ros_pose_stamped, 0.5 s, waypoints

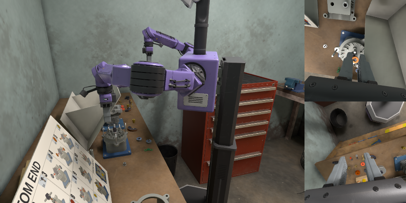R 420 -329 318, 0 0 -100, -39 92 0, 42. L 423 310 170, 1 0 -100, 55 -84 0, 17. Base. Camera 1 1001 534, 27 -90 -34, -96 -28 -1
right_pose: {position: {x: 0.4199, y: -0.3293, z: 0.3177}, orientation: {x: -0.201, y: 0.980, z: 0.000, w: 0.000}}
right_gripper: {position: 0.0417}
left_pose: {position: {x: 0.4232, y: 0.3097, z: 0.1700}, orientation: {x: -0.959, y: -0.284, z: -0.005, w: 0.001}}
left_gripper: {position: 0.0165}
base: {forward: 0.0000, left: 0.0000, turn_left: 0.000}

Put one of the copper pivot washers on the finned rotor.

right_pose: {position: {x: 0.4200, y: -0.3292, z: 0.3178}, orientation: {x: -0.200, y: 0.980, z: -0.002, w: -0.001}}
left_pose: {position: {x: 0.4218, y: 0.3080, z: 0.1576}, orientation: {x: -0.959, y: -0.283, z: -0.004, w: 0.001}}
left_gripper: {position: 0.0000}
